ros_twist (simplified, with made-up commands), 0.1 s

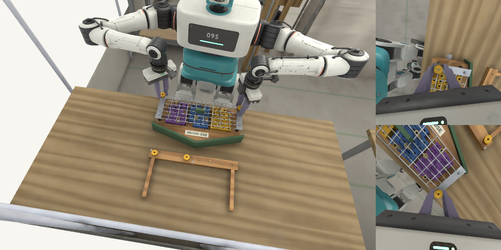R 324 -174 129, 0 0 -100, 71 -70 0, 26. L 287 195 109, 0 0 -100, 91 43 0, 35. Base. Camera 882 58 878, -49 -9 -87, -24 97 4

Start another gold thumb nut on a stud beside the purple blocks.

right_twist: {linear: {x: 0.000, y: 0.000, z: -0.005}, angular: {x: 0.00, y: 0.00, z: 0.00}}
right_gripper: {position: 0.000}
left_twist: {linear: {x: 0.000, y: 0.000, z: 0.000}, angular: {x: 0.00, y: 0.00, z: 1.04}}
left_gripper: {position: 0.035}
cmd_vel: {linear: {x: 0.000, y: 0.000}, angular: {z: 0.00}}
